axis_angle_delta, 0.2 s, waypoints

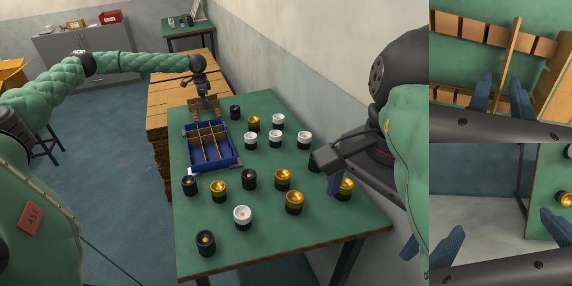R 654 -378 319, 0 0 -100, 0 100 0, 110. L 776 566 41, 0 0 -100, 27 96 0, 26. Base. Camera 396 -490 638, 29 74 -61, 89 -44 -12

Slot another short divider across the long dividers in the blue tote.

right position: 0.0 0.0 0.0; rotation: 0.59 -0.81 0.01 0.1
left position: 0.0 0.0 0.1; rotation: -0.19 0.98 0.07 0.2; gripper: 0.0
base: 0.0 0.0 0.0
